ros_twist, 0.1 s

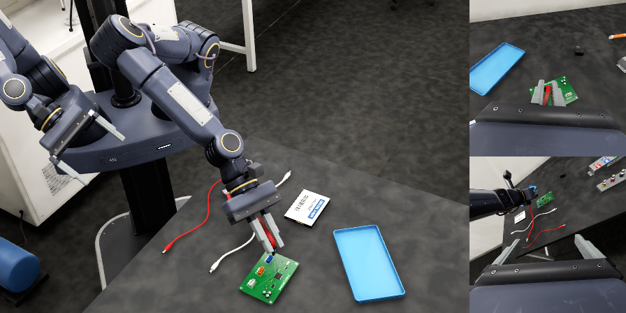R 381 -94 1005, 53 59 -61, 45 -80 -40, 110. L 644 194 881, 77 17 -61, 21 -98 0, 14. Camera 1350 -40 1745, -74 18 -64, 31 95 -8

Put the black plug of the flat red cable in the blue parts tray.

right_twist: {linear: {x: 0.000, y: 0.000, z: 0.000}, angular: {x: 0.00, y: 0.00, z: 0.00}}
right_gripper: {position: 0.110}
left_twist: {linear: {x: 0.011, y: 0.248, z: 0.006}, angular: {x: -0.01, y: -0.01, z: 0.42}}
left_gripper: {position: 0.000}
